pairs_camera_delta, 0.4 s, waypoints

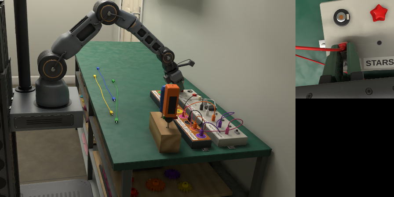R 154 -52 1610, 39 78 49, 34 37 -86, 11. Base. Camera 576, 8 -93 -36

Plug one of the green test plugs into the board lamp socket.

position x=-1 y=-2 z=-1 rotation rx=+0.1 ry=-0.1 rz=-0.1 grip=+19 | base forward=+0 left=+0 turn_left=+0.0
